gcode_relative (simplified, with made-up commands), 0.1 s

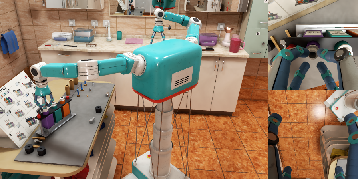R 390 -300 319, 0 0 -100, 0 100 0, 126, tips 0 -73 123, 72 0 123, 0 72 123, -72 0 123. L 229 722 180, 4 4 -100, 92 -38 3, 23, tips 0 18 123, 18 0 123, 0 -18 123, -18 0 123. Base. Camera -944 1055 868, 68 -56 -47, -64 -77 0

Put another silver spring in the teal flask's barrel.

T2 G91 G1 X0.5 Y-0.9 Z8.2 A0.0 B0.0 C0.0 S23.7
